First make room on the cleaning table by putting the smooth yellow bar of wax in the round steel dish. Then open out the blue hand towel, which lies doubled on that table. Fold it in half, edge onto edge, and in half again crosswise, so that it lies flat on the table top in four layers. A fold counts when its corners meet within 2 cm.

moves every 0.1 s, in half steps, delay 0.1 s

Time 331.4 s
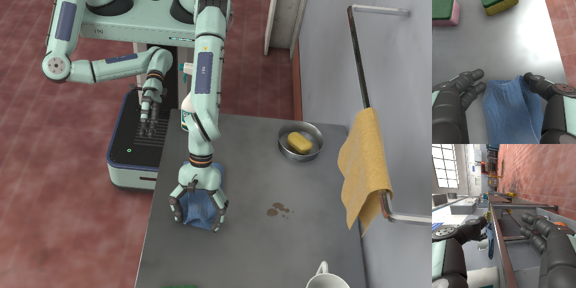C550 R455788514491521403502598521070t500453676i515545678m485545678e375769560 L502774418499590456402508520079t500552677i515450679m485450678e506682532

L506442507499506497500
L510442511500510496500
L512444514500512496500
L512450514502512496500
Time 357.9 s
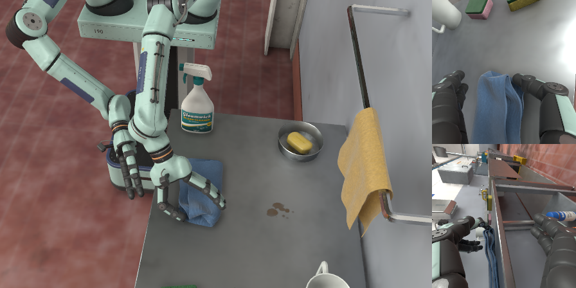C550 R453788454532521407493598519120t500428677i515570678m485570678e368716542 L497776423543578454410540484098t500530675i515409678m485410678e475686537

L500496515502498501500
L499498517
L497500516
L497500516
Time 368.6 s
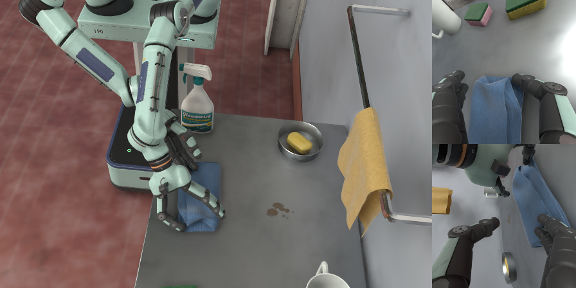C550 R498761460569526433482597518076t500480677i515578678m485578678e384692540 L496779416542575449410538481095t500527675i515409678m485410678e476696534

hold
L496488498
L494476498
L493464497
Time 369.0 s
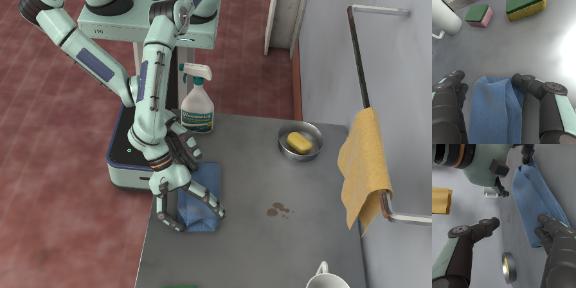C550 R498761460569526433482597518076t500480677i515578678m485578679e384692540 L496777416542575449410538481098t500530676i515409678m485410678e476695535

L494460498501502503500
L495456502500504504500
L497458503502504505500
L497470503
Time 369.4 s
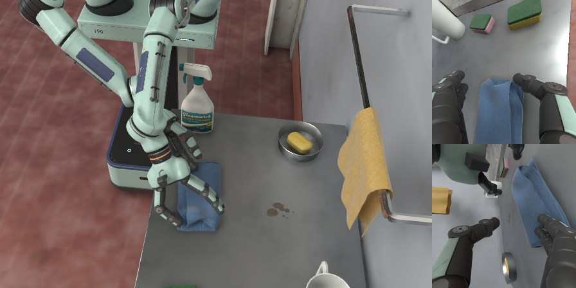C550 R498761460569526433482597518076t500480677i515578678m485578679e384692540 L494768416540576449408536483098t500530676i515409678m485410678e477688536

hold
hold
hold
hold
Lt500508500i500503500m500503500
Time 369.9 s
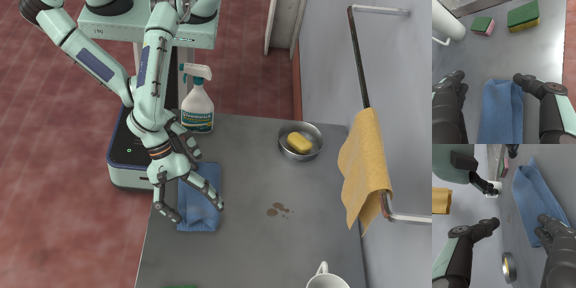C550 R498761460569526433482597518076t500480677i515578678m485578679e384692540 L494767416539577449408536483098t500530676i515409678m485410678e477687536

Li500518506m500519506
L500500500500502500500i500521506m500521506
Li500521505m500521505
Li500521504m500521504
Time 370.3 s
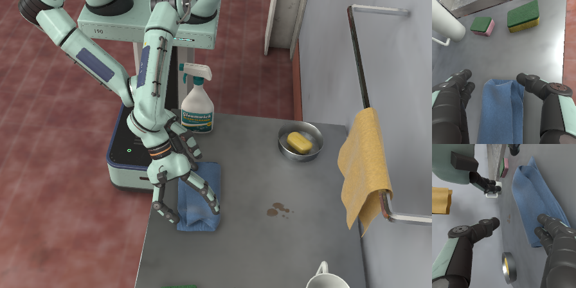C550 R498761460569526433482597518076t500480677i515578678m485578679e384692540 L494767416539577449408536484086t500538676i515429683m485429684e477686536

Li500521502m500521502
Lt500501500i500521501m500521501
Lt500502501i500521500m500521500
Li500521499m500521499
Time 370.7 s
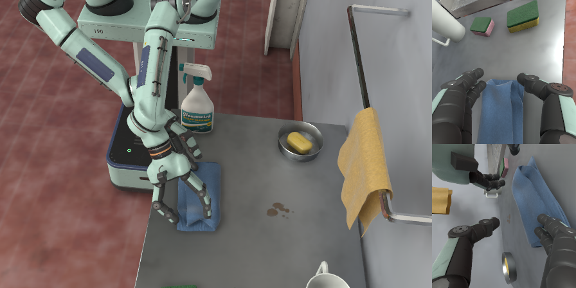C550 R498761460569526433482597518076t500480677i515578678m485578679e384692540 L494767416539577449408536484062t500539676i515453685m485454686e477686536

Li500520498m500518498
Li500515497m500513497
Li500510497m500509497
Li500507497m500507497
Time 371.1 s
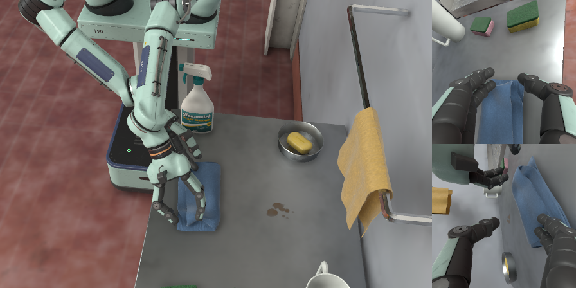C550 R498761460569526433482597518076t500480677i515578678m485578679e384692540 L494767416539577449408536484044t500540677i515474683m485473683e477686536

L504500500501504503500i500506497m500507497
L513500499504514506500i500506497m500506497
L525498498506522511500i500504497m500505497
L528498497507528514500
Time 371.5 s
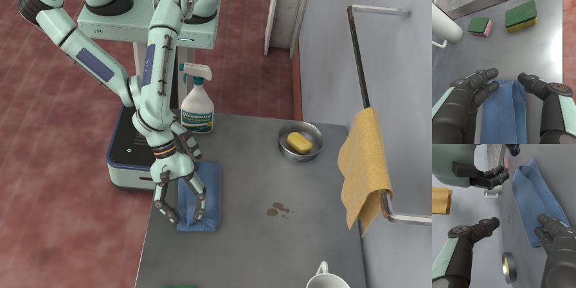C550 R498761460569526433482597518076t500480677i515578678m485578679e384692540 L497767416531579447406533493037t500540677i515481679m485480679e483682536

L529498497509530515500m500501499
L528498497509532515500
L529496497509532515500
L529496497508532517500
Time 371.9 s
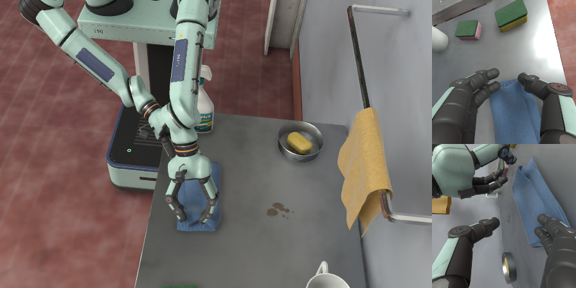C550 R498761460569526433482597518076t500480677i515578678m485578679e384692540 L502767415512584448404523516036t500540677i515481678m485482678e500676534

L528496497509532515500
L526498496507528514500
L519498497506520511500
L510498498
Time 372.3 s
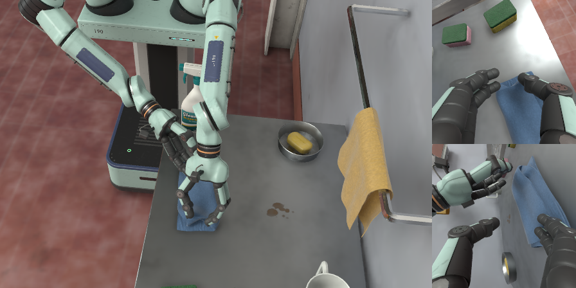C550 R498761460569526433482597518076t500480677i515578678m485578679e384692540 L507766415494587452407513535036t500540677i515481678m485481678e516680533

hold
hold
hold
hold
hold
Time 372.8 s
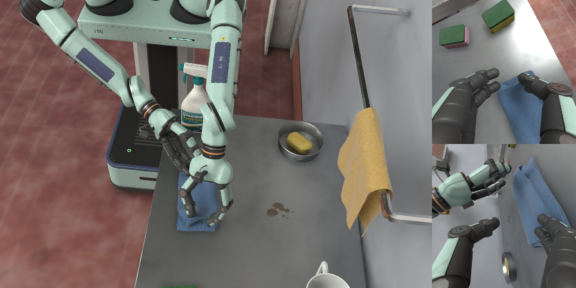C550 R498761460569526433482597518076t500480677i515578678m485578679e384692540 L507766415493587452407512536036t500540677i515481678m485481678e516681533

L502510512499502502500
L504520521500502504500
L506524518
L501524507
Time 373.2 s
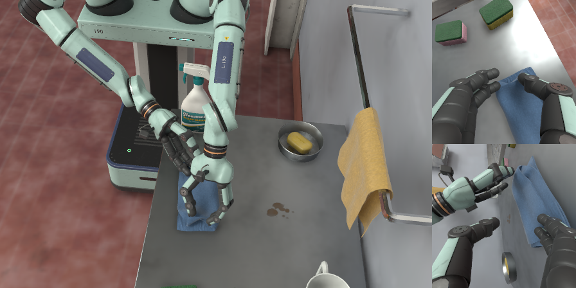C550 R498761460569526433482597518076t500480677i515578678m485578679e384692540 L508769418491587452407511536036t500540677i515481678m485481678e519678534

L498524499
L500520496
L501518494
L501518494
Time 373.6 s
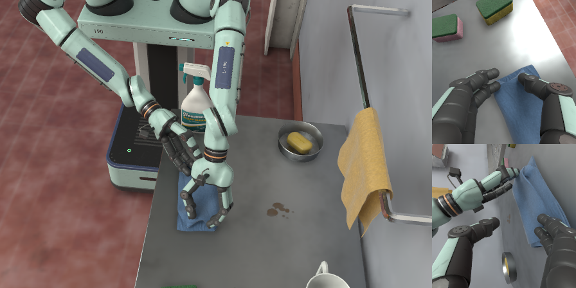C550 R498761460569526433482597518076t500480677i515578678m485578679e384692540 L507774417491587452407510537036t500540677i515481678m485481678e519682533

L500518496
L501518498
L502516496
L502516496500502500500
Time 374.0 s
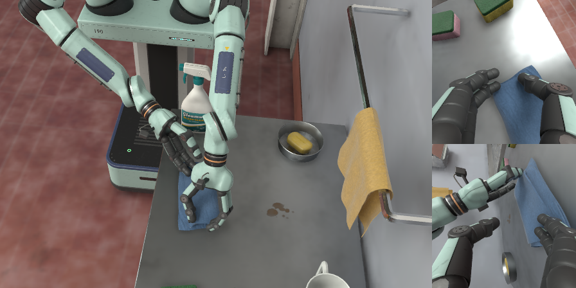C550 R498761460569526433482597518076t500480677i515578678m485578679e384692540 L507777416491587452407510536036t500540677i515481678m485482678e519685532

L499512497
hold
hold
hold
L500508500500498504500
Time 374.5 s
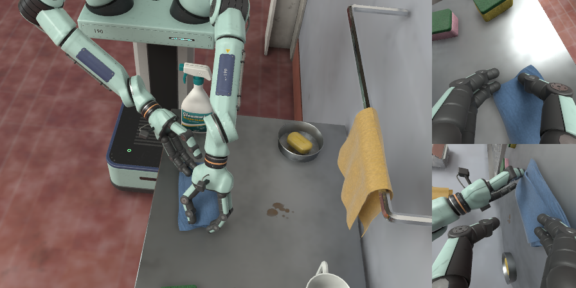C550 R498761460569525433482597518076t500480677i515578678m485578679e384692540 L507778416490587452408510537036t500540677i515481678m485482678e519686532

L500508500500496511500
L503510499501496513500
L503510499502498512500
L501508498501500507500
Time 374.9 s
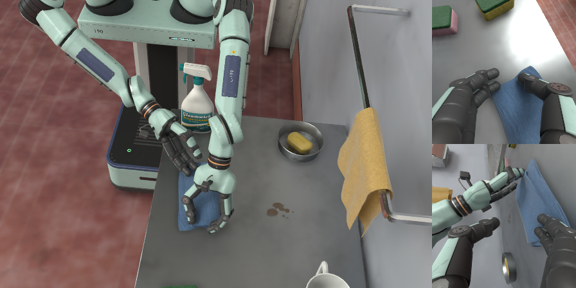C550 R498761460569525433482597518076t500480677i515578678m485578679e384692540 L508778416484587453406502535036t500540677i515481678m485482678e523688532

L500508500
hold
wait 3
Lt500512500
Lt500518500
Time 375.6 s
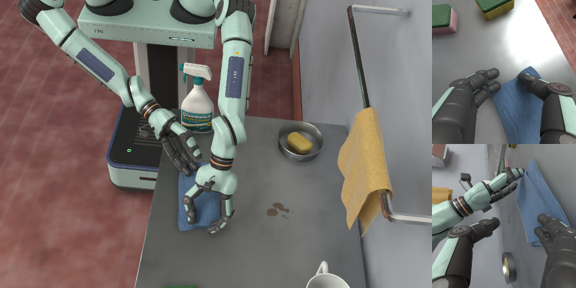C550 R498761460569525433482597518076t500480677i515578678m485578679e384692540 L508778416483586453406501535036t500541677i515481678m485482677e523688532

hold
hold
hold
hold
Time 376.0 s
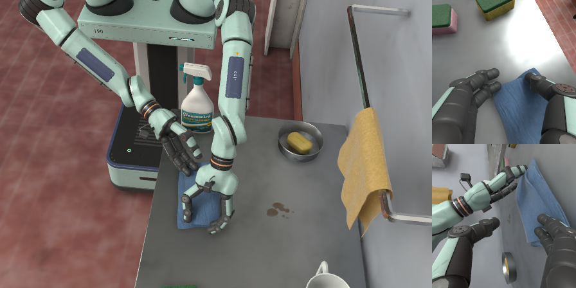C550 R498761460569526433482597518076t500480677i515578678m485578679e384692540 L508778416483586453406501535051t500556677i515481678m485484677e523688532

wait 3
L497508501502496501500
L498506499500492500500
L496506498500488500500
L498506499500486500500
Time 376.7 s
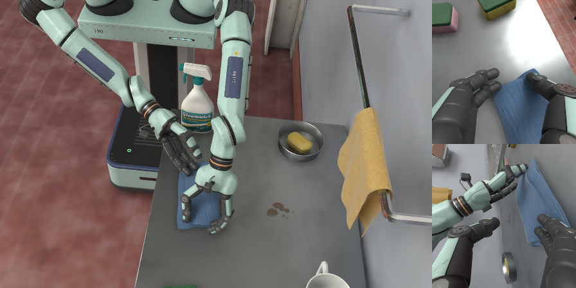C550 R498761460569526433482597518076t500480677i515578678m485578679e384692540 L508778416485586452405501532052t500557677i515481678m485484677e522687532

L498508499500488500500
L496506498500490500500
hold
hold
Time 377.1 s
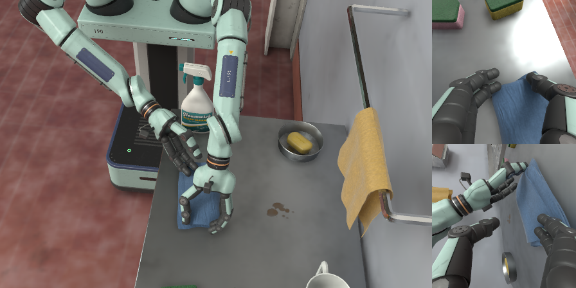C550 R498761460569526433482597518076t500480677i515578678m485578679e384692540 L508778415489586451403501524053t500558677i515481678m485483677e519686532

hold
hold
Lt500512500
hold
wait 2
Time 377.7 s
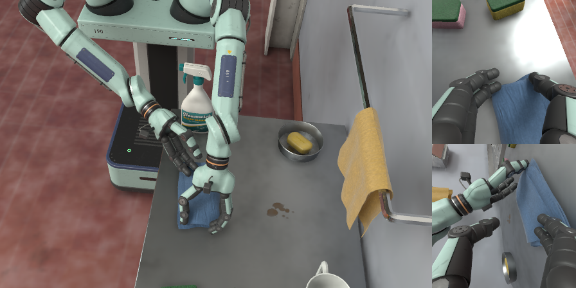C550 R498761460569526433482597518076t500480677i515578678m485578679e384692540 L508778415489586451403501524062t500567677i515481678m485483677e519686532

hold
hold
Lt500501500
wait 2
L500494500
L497482501
L498466499
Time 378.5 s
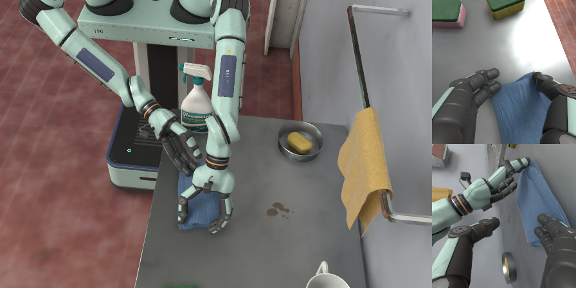C550 R498761460569526433482597518076t500480677i515578678m485578679e384692540 L508777415489586451403501524065t500570677i515481678m485483677e519685532

L498456499
L500456500
L500468500
L502484501
